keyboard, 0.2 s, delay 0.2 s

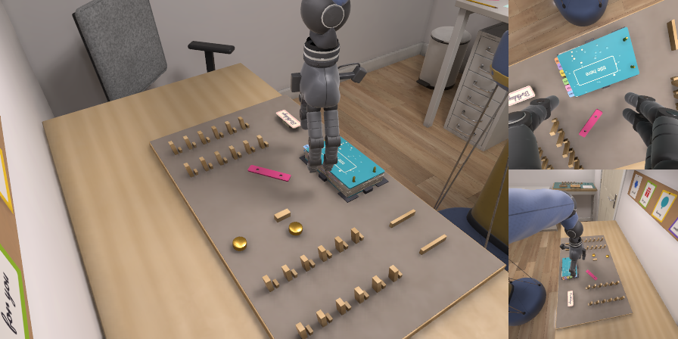R 104 475 612, 0 100 1, 11 1 -99, 113, tips 0 -71 177, 15 64 178, -15 64 178. Base. Camera 571, -2 67 75, 100 3 0

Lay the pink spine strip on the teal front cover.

> a22 f3 s1 e7 x29 thumb 0 5 0 index 0 -7 -2 middle 0 -7 -1
